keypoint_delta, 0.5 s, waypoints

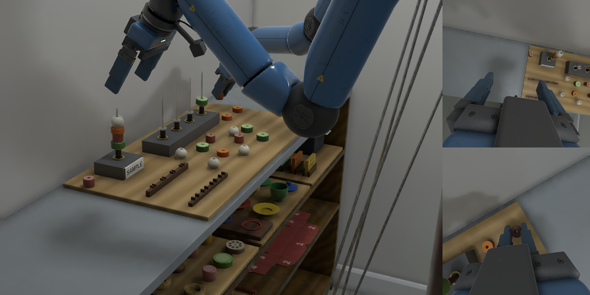R 8 587 1987, -41 82 41, 71 0 71, 22. L -169 344 1242, -46 87 21, 42 0 91, 94. Base. Camera 651, 1 36 93, 100 -2 0

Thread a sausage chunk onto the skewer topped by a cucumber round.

R479416432502501499493501494 L500500499500500500500500500 B500500500
